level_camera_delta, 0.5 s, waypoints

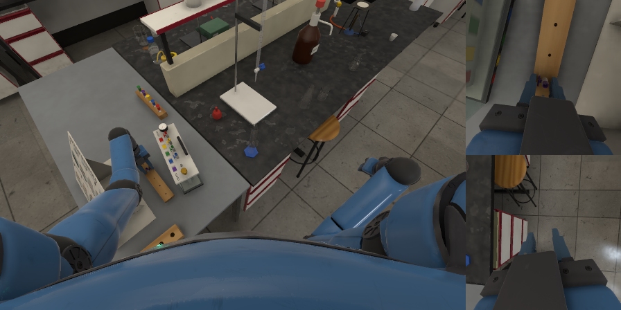R 507 660 295, 28 88 39, 81 0 -58, 36. L -416 851 393, 16 97 -18, -74 0 -67, 29. Base. Camera 885, 0 88 48, 100 0 0

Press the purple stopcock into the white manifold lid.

R500500500 L500500500500500500471 B500500500
